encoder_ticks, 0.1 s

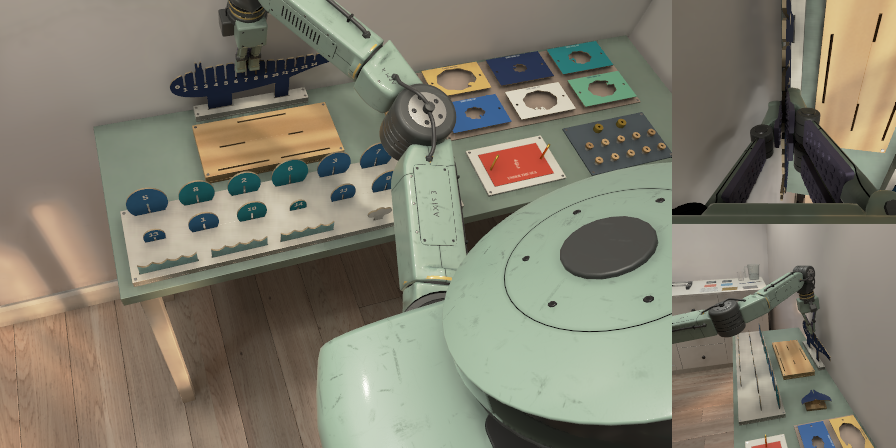R joints 22 101 -82 57 89 -95 -54, 912 77 123, 18 0 -98, -98 1 -18, 3. Torso joints 557. Base. Camera 48 266 971, 47 -24 -85, -31 -94 9
2301,3195,1120,2699,3056,971,1434,3,557,0,0,2048

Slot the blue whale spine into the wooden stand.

2317,3196,1126,2728,3054,974,1447,0,557,0,0,2048
